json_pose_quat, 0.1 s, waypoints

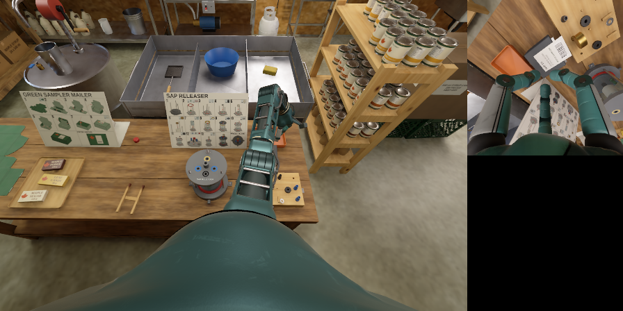R 635 -169 242, 0 0 -100, -38 92 0, 20, tips 0 -18 153, 16 9 153, -16 9 152. Base. Head 1 57. Camera 99 2 900, 54 1 -84, 3 -100 0
{"arm": {"position": [0.635, -0.169, 0.242], "rotation": [0.002, 0.196, -0.981, -0.001], "gripper": 0.020, "thumb": [0.000, -0.018, 0.153], "index": [0.016, 0.009, 0.153], "middle": [-0.016, 0.009, 0.152]}, "base": [0.000, 0.000, 0.000], "head": [0.026, 1.001]}

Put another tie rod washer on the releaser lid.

{"arm": {"position": [0.580, -0.184, 0.207], "rotation": [-0.002, 0.042, -0.998, -0.049], "thumb": [0.000, -0.018, 0.152], "index": [0.016, 0.010, 0.152]}, "base": [0.001, 0.000, -0.001], "head": [0.031, 1.001]}
